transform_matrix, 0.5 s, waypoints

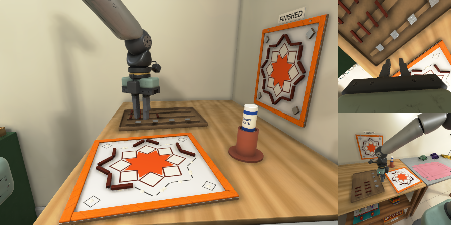R 432 367 838, 0 0 -100, 87 -50 0, 24. Base. Camera 492 -230 1024, 5 96 -29, 100 -5 -1
matrix: 0.496 0.868 0.000 0.432 0.868 -0.496 -0.004 0.367 -0.003 0.002 -1.000 0.838; gripper: 0.024
base: 0.000 0.000 0.000

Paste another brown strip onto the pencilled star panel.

matrix: -0.008 1.000 0.003 0.440 1.000 0.008 -0.003 0.531 -0.003 0.003 -1.000 0.828
